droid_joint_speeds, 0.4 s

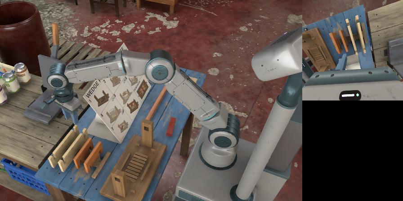R joints -9 39 21 64 -13 79 -52, 635 213 1025, -1 1 -100, 99 -17 -1, 36. Torso joints 459. Base. Camera 24 761 1888, 30 -64 -71, -91 -42 0

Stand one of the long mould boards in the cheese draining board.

[-0.12, 0.56, 0.00, -0.55, -0.15, 0.00, -0.37, 0.68, 0.000, 0.000, 0.000, 0.000]
